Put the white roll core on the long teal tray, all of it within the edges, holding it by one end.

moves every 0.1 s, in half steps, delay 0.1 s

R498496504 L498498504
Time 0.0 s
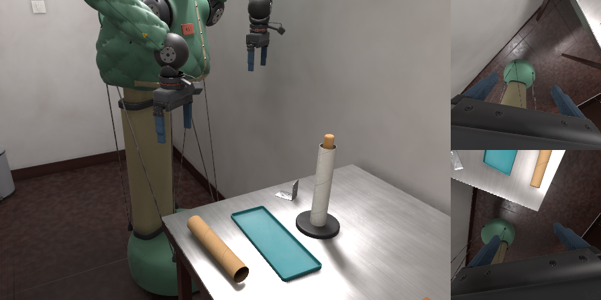C525 R466598478500600500454500411110e371461494 L530580607500600500454500411110e539416672

R508496501498500495500
R525498498496498489500
R546500494491496481500
R565502492489496471500
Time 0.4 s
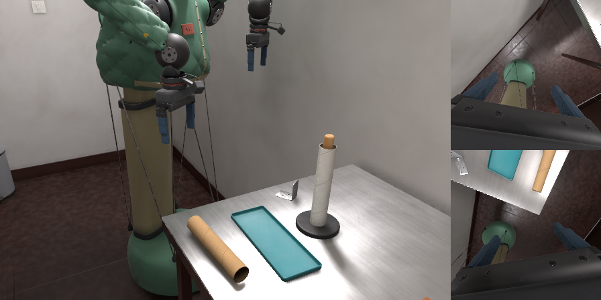C525 R470599478505600498455501411110e370462493 L530580607500600500454500411110e539416672

R577502490489494466500
R582500488487494466500e499558467
R586500488487494466500e503566464
R591498488486494463500 L500498504
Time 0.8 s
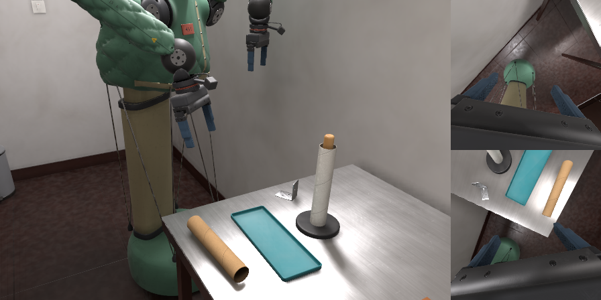C525 R487600474529595490459503409110e369471489 L530580607500600500454500411110e539416672

R591498488486494463500
R590496490486494463500
R588498489486496463500
R589498487486496463500
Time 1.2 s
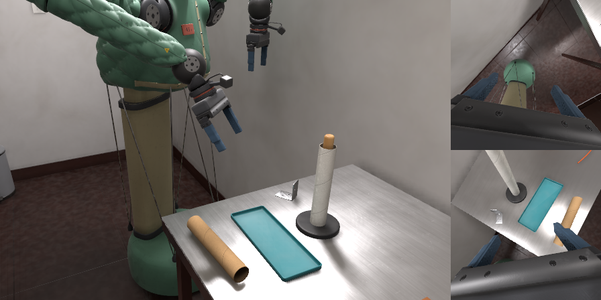C525 R506600471553583483464504407110e367490481 L530580607500600500454500411110e539416672

R588496489486494463500
R585496490485494465500
R585498490486494463500
R583498491486494463500
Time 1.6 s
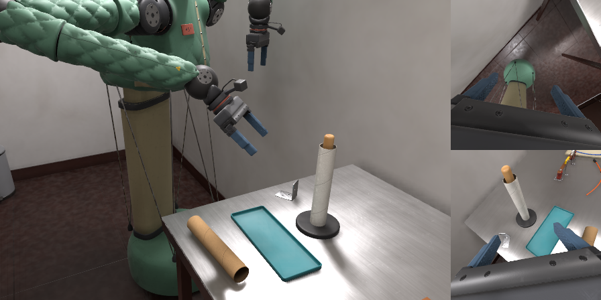C525 R525600468573565479469504405110e365522475 L530580607500600500454500411110e539416672

R577498490486496463500
R572500490488496464500e525668513
R563500491488494468500e528658521
R554502491489496471500e528642526
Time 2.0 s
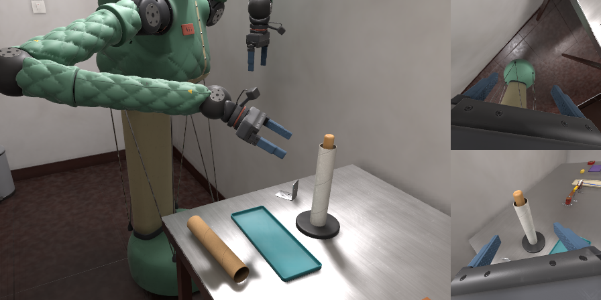C525 R542600465588542477474502404110e368555475 L530580607500600500454500411110e539416672

R540500494491498476500
R525498498493498482500
R513496501
R503498503497500497500
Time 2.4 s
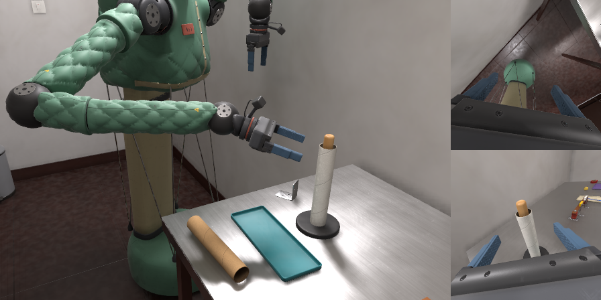C525 R550601463594527477476500403110e372577480 L530580607500600500454500411110e539416672

hold
hold
hold
hold
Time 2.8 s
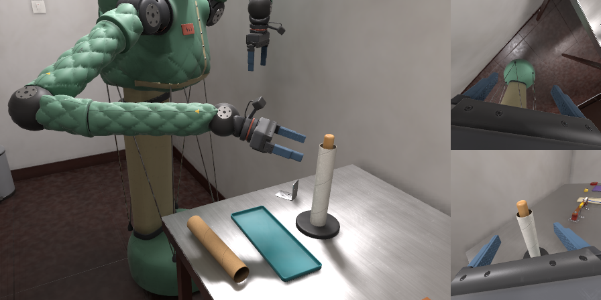C525 R550601464594526477476500403110e373580481 L530580607500600500454500411110e539416672

hold
R498492505
hold
hold
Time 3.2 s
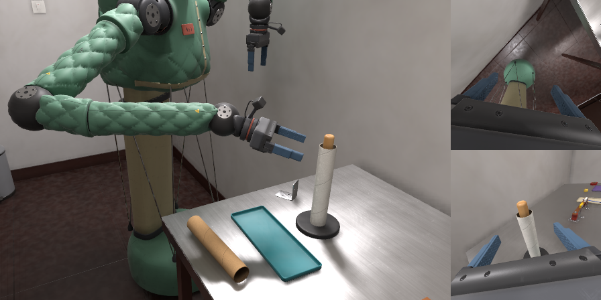C525 R550600464594526477476500403110e373580481 L530580607500600500454500411110e539416672

hold
R512500499
R527506494
R543510491501500498500
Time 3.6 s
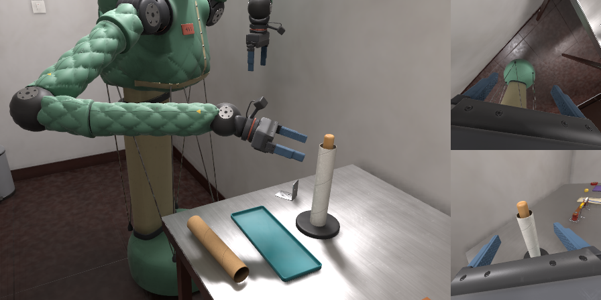C525 R552601463594526477476500403110e374580481 L530580607500600500454500411110e539416672

R555512489501500498484
R555512489
R548510491500500500472
R533506495
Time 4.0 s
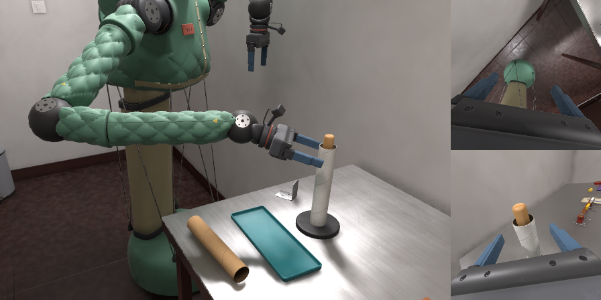C525 R564605460594525477476500403083e384587480 L530580607500600500454500411110e539416672

R521502498
R509498500
hold
hold
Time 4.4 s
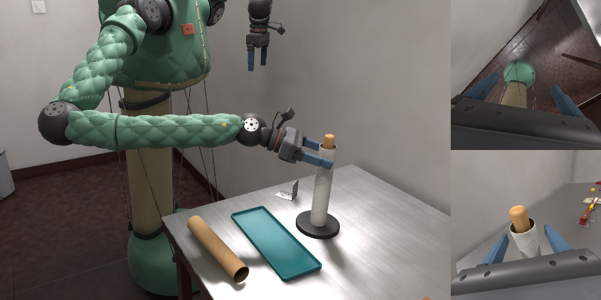C525 R568606459594525477476500403073e390590480 L530580607500600500454500411110e539416672

R498498504500500500466
hold
hold
hold
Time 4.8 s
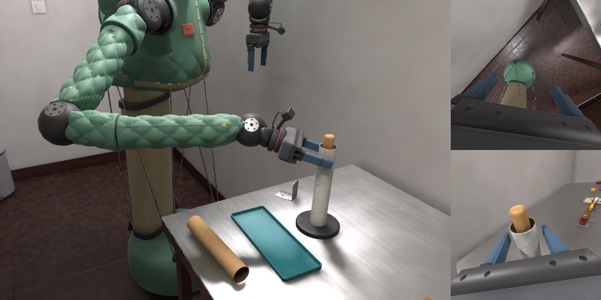C525 R568606459594526477476501403054e390590480 L530580607500600500454500411110e539416672

hold
hold
hold
R498496504500500500497
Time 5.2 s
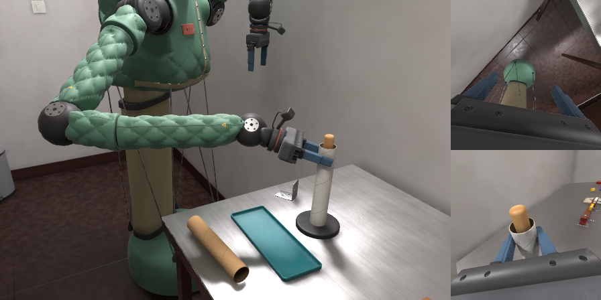C525 R568606459594526477476501403042e390590480 L530580607500600500454500411110e539416672

hold
hold
hold
hold
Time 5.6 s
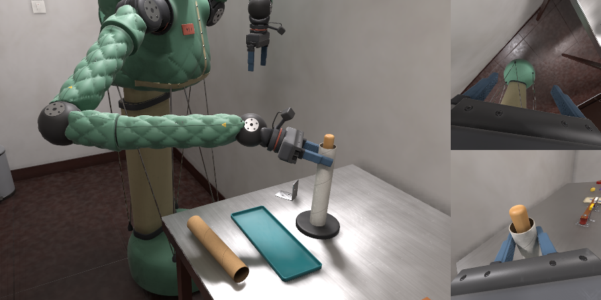C525 R568606459594526477476501403042e390590480 L530580607500600500454500411110e539416672

R498472504
R498444504
R498414504
R498396504
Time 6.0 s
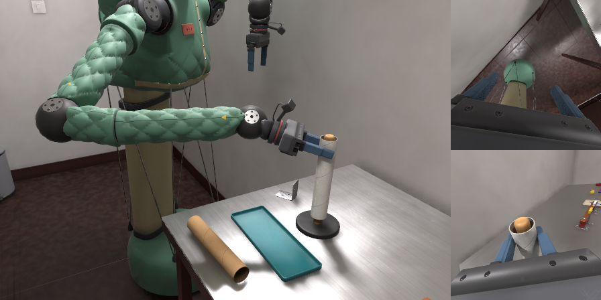C525 R568599459594526477476501403042e390587478 L530580607500600500454500411110e539416672

R498382504
R498382504
R498386504
R498384504e513444480
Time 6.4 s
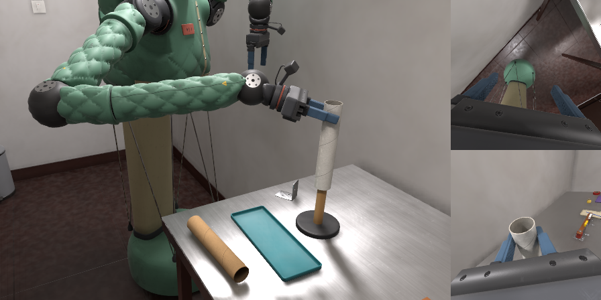C525 R568575459594526477476501403042e390574473 L530580607500600500454500411110e539416672

R498380504
R498382504
R498390505
R498394504
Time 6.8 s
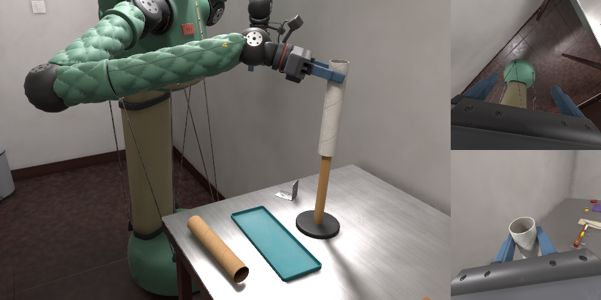C525 R568550459594526477476501403042e392563470 L530580607500600500454500411110e539416672

R497414501501500503500
R495440498506504507500
R491464491513510515500
R489484486518512523500
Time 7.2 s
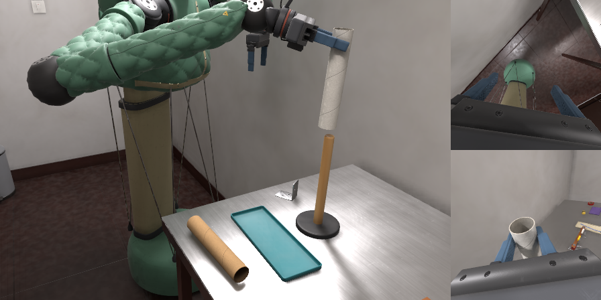C525 R567535458592530476474503403042e396558468 L530580607500600500454500411110e539416672

R486498483521514527500
R482506481521516527500
R479512478523516528500
R478518475523516528500
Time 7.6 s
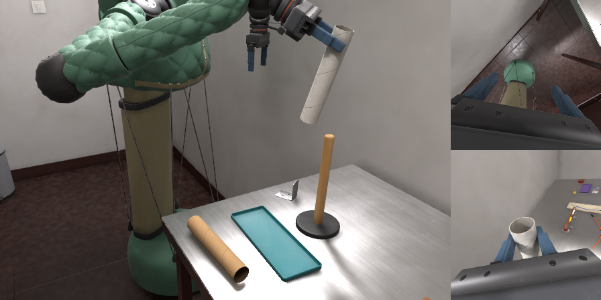C525 R564535453582551473462512408042e402556466 L530580607500600500454500411110e539416672

R475528472522516529500
R474538471522516529500
R474546471522516529500
R474550471523516528500
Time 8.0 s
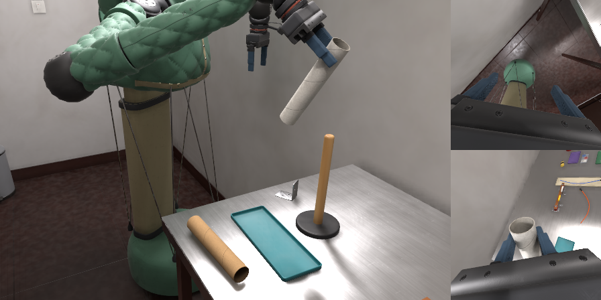C525 R559543446565572475449517416042e407555466 L530580607500600500454500411110e539416672

R474560471523516528500
R474568471521516527500
R474574471520516529500e529510500
R474580471522516529500e530512500
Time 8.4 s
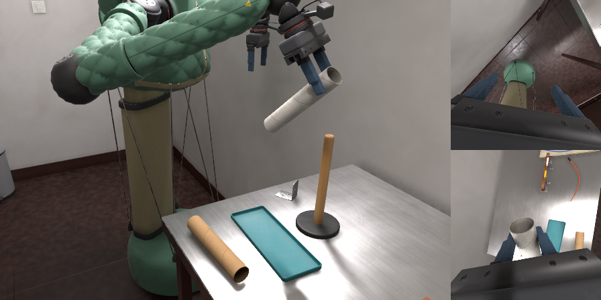C525 R553558439547587482436519426042e411556465 L530580607500600500454500411110e539416672

R475586473523516528500
R474594475523516528500
R473600477522516529500
R477602479520514529500
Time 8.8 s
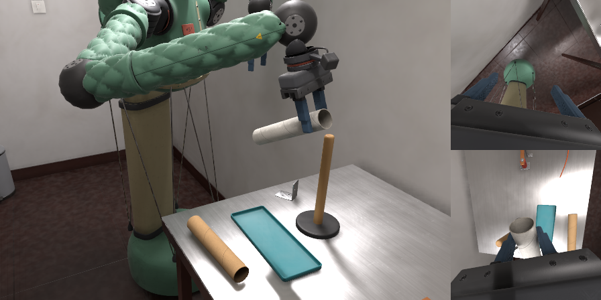C525 R548578433525597494424516437042e415559466 L530580607500600500454500411110e539416672

R479604482521514527500
R479604484521516527500
R480604487521516527500e552532510
R481604489519514526500
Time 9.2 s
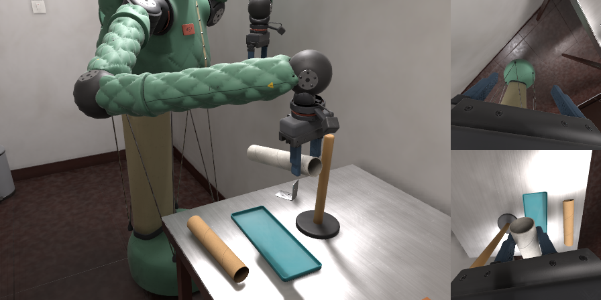C525 R544602428505600508415509448042e422565467 L530580607500600500454500411110e539416672

R484604491518512523500
R488606492515510520500
R490608493510508513500
R492604494504504506500
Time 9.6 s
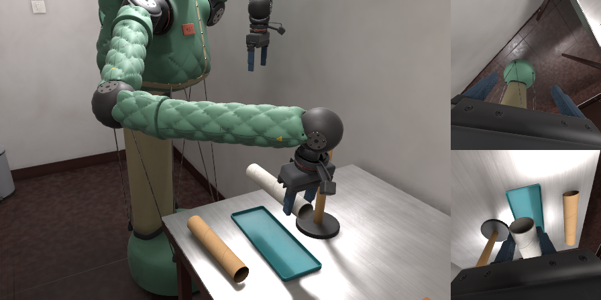C525 R541626426490597522410501457042e431572470 L530580607500600500454500411110e539416672

R493596497e533534515
R496582498
R496558500
R498540504
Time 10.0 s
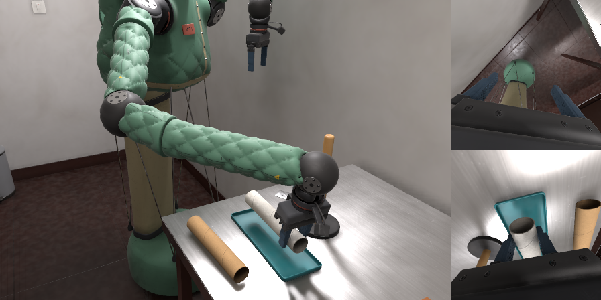C525 R540646424489597523409500458042e434579472 L530580607500600500454500411110e538416672

R499516502
hold
hold
hold
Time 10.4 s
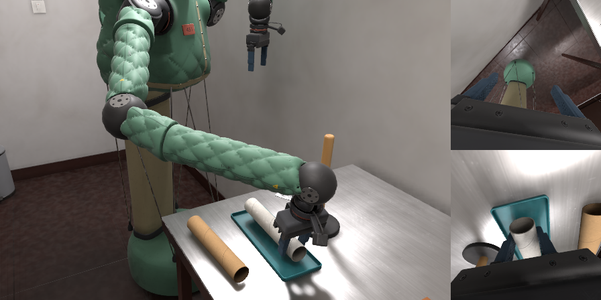C525 R540650424489597523409500458042e435582473 L530580607500600500454500411110e539416672

hold
R499496502
R499498502
R500502504500502500500
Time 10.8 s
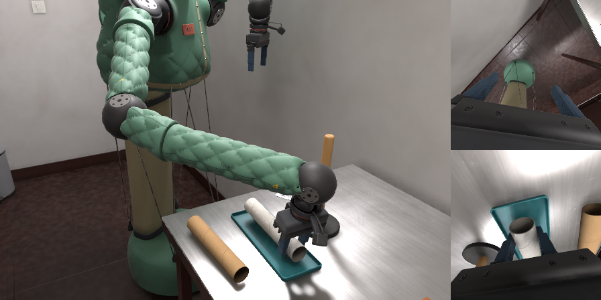C525 R540650424489597523409500458042e435582473 L530580607500600500454500411110e539416672

R500506504
R498508504
R498508504501500503500
R498506504
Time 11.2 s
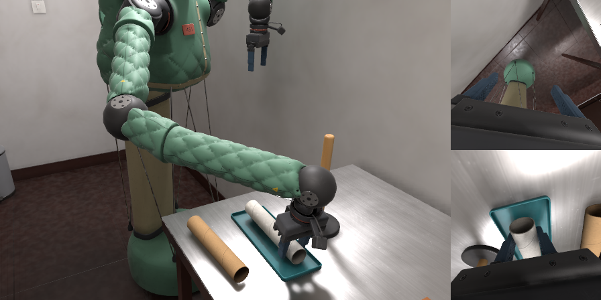C525 R540653424489597523409500458042e435582474 L530580607500600500454500411110e539416672

R500506504
R498508504
R498508504
R498506504
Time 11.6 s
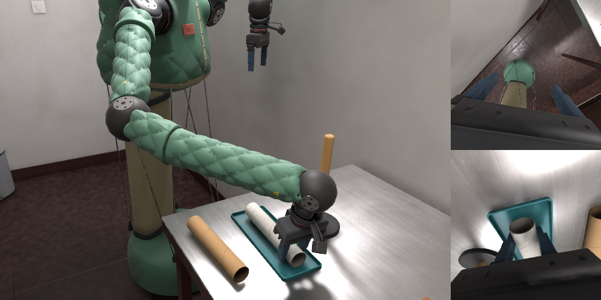C525 R540655424488596523409499458042e436583474 L530580607500600500454500411110e539416672

R501506503
R498496504
hold
hold
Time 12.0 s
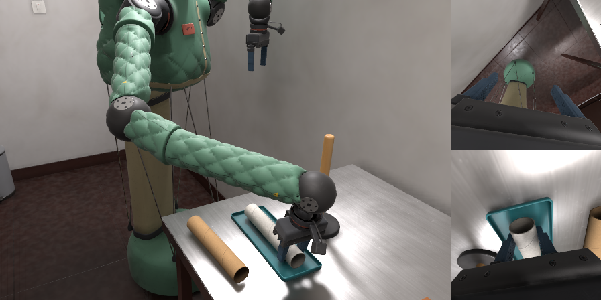C525 R539655425488596523409499458042e437584475 L530580607500600500454500411110e539416672

hold
hold
hold
R501496503498500499520
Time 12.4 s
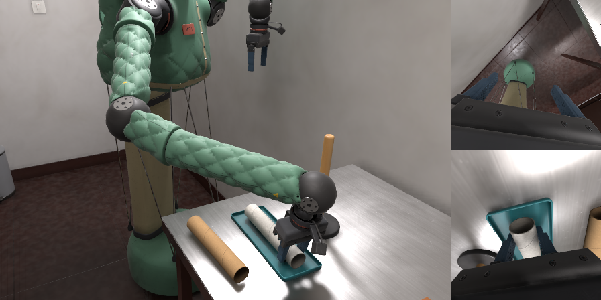C525 R540656424488596523409499458042e436584474 L530580607500600500454500411110e539416672

hold
hold
hold
R498484504
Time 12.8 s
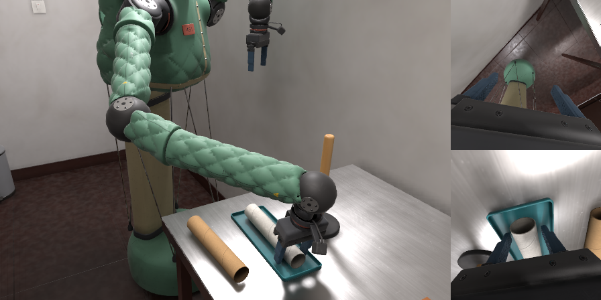C525 R540656424488597523409499458062e436584474 L530580607500600500454500411110e539416672

R498466504
R500442500
R501418498
R502406496501500498540
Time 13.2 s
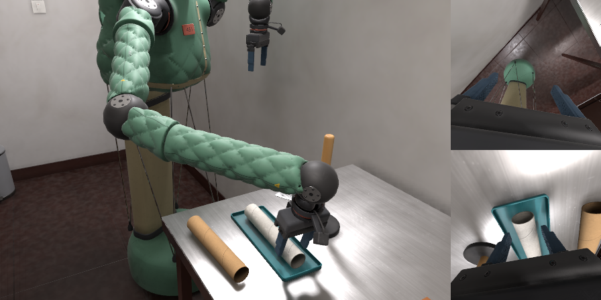C525 R540647424488597523409499458062e435582473 L530580607500600500454500411110e539416672

R501412494502500501540
R502428495502500501540
R503450497500500500540
R501468498500500500523
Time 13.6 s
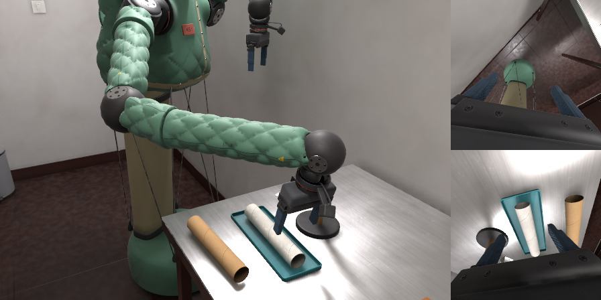C525 R541631423489597524409500458098e435576471 L530580607500600500454500411110e539416672

hold
R497492503
hold
hold
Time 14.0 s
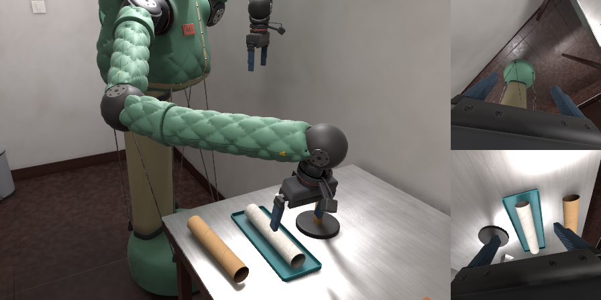C525 R541628422489597524409500458110e435575471 L530580607500600500454500411110e539416672

hold
hold
hold
hold
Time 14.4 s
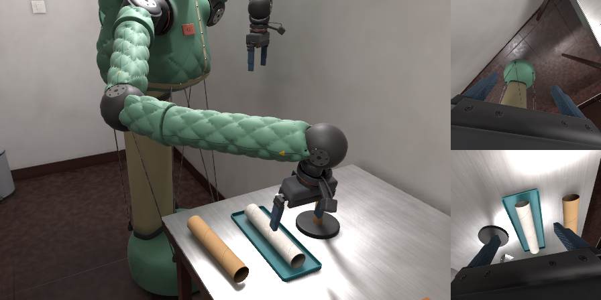C525 R541628422489596524409499458110e435575471 L530580607500600500454500411110e539416672

hold
hold
hold
hold
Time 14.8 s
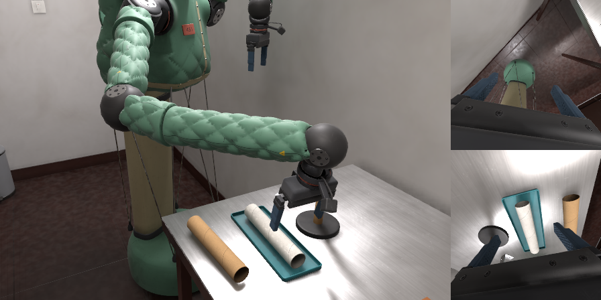C525 R541628422489596524409499458110e435575471 L530580607500600500454500411110e539416672

hold
hold
hold
hold
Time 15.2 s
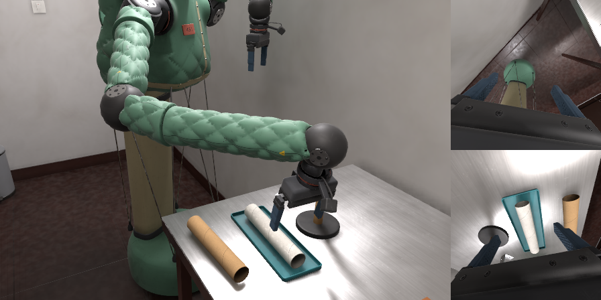C525 R541628422489596524409499458110e435575471 L530580607500600500454500411110e539416672

hold
hold
hold
hold
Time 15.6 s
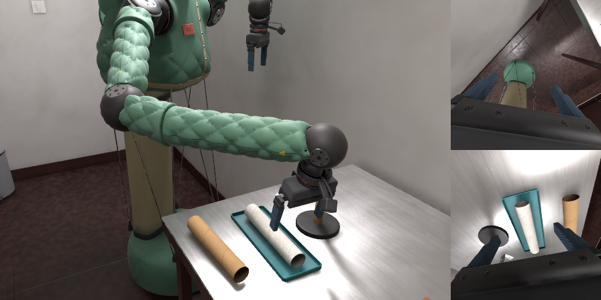C525 R541628422489596524409499458110e435575471 L530580607500600500454500411110e539416672

done
